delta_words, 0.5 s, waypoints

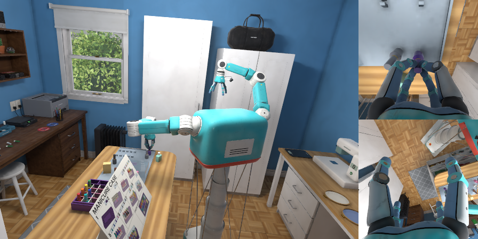R 330 300 1601, 0 100 0, -93 0 -36, 126, tips 0 -73 123, 72 0 123, 0 72 123, -72 0 123. L -173 746 1453, -1 100 -1, -65 0 76, 11, tips 0 12 124, 12 0 124, 0 -12 124, -12 0 123. Base. Camera 824, 3 33 95, 100 -8 0

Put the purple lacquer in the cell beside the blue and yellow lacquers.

R right 0 L left 9 up 72 near 20 close 11t500490495i486500493m500515493r512500494 B500500500
